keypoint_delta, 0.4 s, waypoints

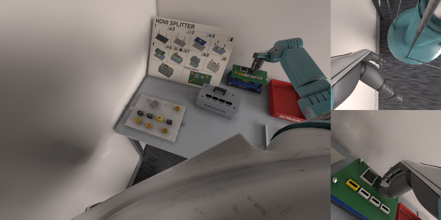R 482 491 578, 1 100 3, 34 -3 94, 14, tips 15 32 124, 21 61 125, 4 61 125. L -203 835 -239, 31 70 -64, 28 -71 -65, 96, tips 15 12 123, 21 -106 124, 4 -106 125. Base. Head -26 57. Camera 1431, 0 84 54, 100 0 0

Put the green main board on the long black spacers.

R499511501506499512497500485t501522492i500487495m500492497 L500500501500500498500500497 B500500500 E501500
